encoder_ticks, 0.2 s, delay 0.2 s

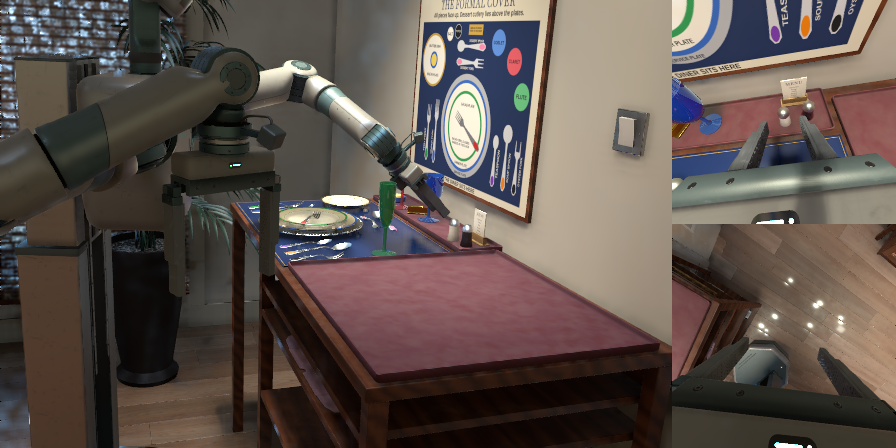R joints 108 105 -79 130 -74 115 -103, 274 -551 222, 0 0 -100, -77 -64 0, 128. L joints 106 54 -124 109 42 -59 92, 737 395 96, 68 20 -71, 28 -96 0, 58. Torso joints 656. Base. Camera 380 -1439 532, 4 97 -26, 100 -3 4
3278,3247,1153,3525,1201,3354,881,128,3252,2658,641,3284,2530,1378,3092,58,656,0,0,2048

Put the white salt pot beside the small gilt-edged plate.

3277,3247,1153,3525,1201,3354,882,128,3222,2642,643,3235,2521,1411,3086,50,656,0,0,2048
